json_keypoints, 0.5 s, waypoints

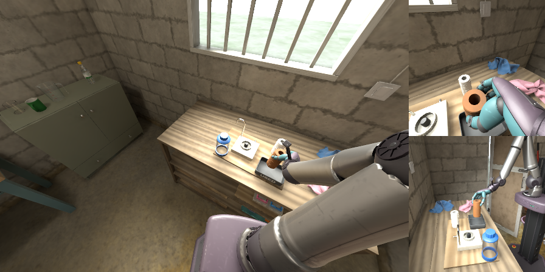R 483 -137 195, 57 30 -76, 46 -89 0, 49, tips 16 14 124, 22 78 125, 4 79 126, -13 72 121, -27 74 109. Base. Camera 18 169 796, 65 13 -75, 20 -98 0
{"arm": {"points": [414.4, -172.3, 286.4, 467.1, -105.9, 194.6, 499.3, -167.4, 194.9], "thumb": [15.6, 14.4, 124.5], "index": [21.7, 78.3, 125.5], "middle": [4.1, 79.3, 125.7], "ring": [-12.9, 72.1, 121.1], "little": [-27.4, 73.9, 109.1]}, "base": [0.0, 0.0, 0.000]}

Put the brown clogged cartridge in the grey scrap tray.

{"arm": {"points": [403.2, -181.3, 260.0, 460.0, -122.2, 168.1, 484.7, -171.1, 168.3], "thumb": [17.1, 42.6, 118.2], "index": [20.5, 61.0, 122.4], "middle": [4.6, 67.6, 123.3], "ring": [-12.7, 70.3, 120.7], "little": [-27.3, 73.8, 109.1]}, "base": [-0.2, -0.8, 0.000]}
